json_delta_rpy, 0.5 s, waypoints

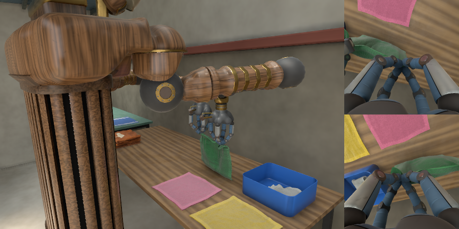R 629 -23 226, 0 1 -100, 93 36 1, 2, tips 0 -11 175, 10 -1 173, 2 10 174, -11 -2 174. L 646 140 248, 1 0 -100, -85 52 -1, 4, tips 0 15 175, 10 2 172, -1 -9 172, -13 -2 175. Base. Camera -314 -770 649, 62 76 -22, 77 -64 -4

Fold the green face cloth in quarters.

{"right": {"position": {"x": -37.8, "y": 5.4, "z": 19.1}, "rotation": {"roll": -0.4, "pitch": 0.3, "yaw": -5.2}, "grip": 0.00, "thumb": {"thumb_x": 0.0, "thumb_y": 10.8, "thumb_z": -6.7}, "index": {"index_x": -16.9, "index_y": 1.0, "index_z": -11.2}, "middle": {"middle_x": -2.0, "middle_y": -18.9, "middle_z": -13.0}, "ring": {"ring_x": 19.7, "ring_y": 1.4, "ring_z": -13.2}}, "left": {"position": {"x": -39.3, "y": 6.2, "z": 18.3}, "rotation": {"roll": 0.1, "pitch": 0.5, "yaw": 4.8}, "grip": 0.00, "thumb": {"thumb_x": 0.0, "thumb_y": -12.2, "thumb_z": -7.8}, "index": {"index_x": -13.8, "index_y": -2.1, "index_z": -9.2}, "middle": {"middle_x": 0.0, "middle_y": 14.0, "middle_z": -9.2}, "ring": {"ring_x": 18.1, "ring_y": 1.8, "ring_z": -12.0}}}
